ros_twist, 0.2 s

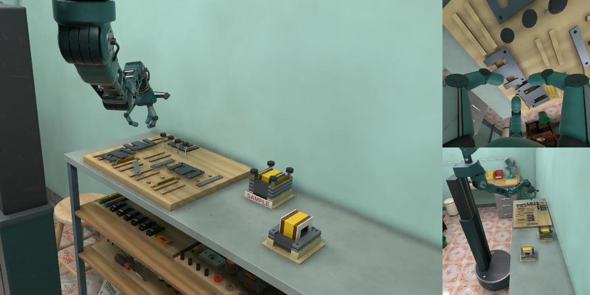R 484 458 123, 0 -1 -100, -80 -60 1, 46, tips 0 -32 137, 27 16 137, -27 16 137. Base. Camera -315 -943 665, 61 71 -36, 77 -64 5

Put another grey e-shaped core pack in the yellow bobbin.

twist: {linear: {x: -0.003, y: 0.026, z: 0.002}, angular: {x: 0.00, y: 0.01, z: 0.04}}
gripper: {position: 0.046}
thumb: {thumb_x: 0.000, thumb_y: 0.000, thumb_z: 0.000}
index: {index_x: 0.000, index_y: 0.000, index_z: 0.000}
middle: {middle_x: 0.000, middle_y: 0.000, middle_z: 0.000}
cmd_vel: {linear: {x: 0.000, y: 0.000}, angular: {z: 0.00}}
